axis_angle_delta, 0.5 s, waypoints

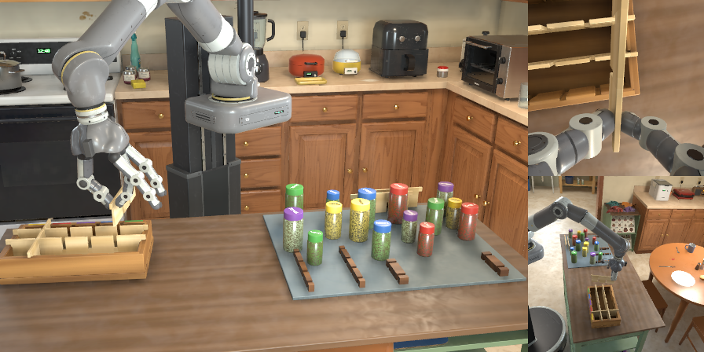R 355 -568 189, 3 14 -99, 73 68 12, 0, tips 0 -12 175, 30 94 176, 0 11 178, -30 98 175. Base. Camera 1414 -1100 660, -69 63 -35, 67 74 0

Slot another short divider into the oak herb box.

position: -8.4 -9.6 -3.1; rotation: 0.00 0.04 1.00 8.9; thumb: 0.0 2.0 -1.0; index: 0.0 0.0 0.0; middle: 0.0 -3.2 -1.8; ring: 0.0 0.0 0.0
base: 0.0 0.0 0.0
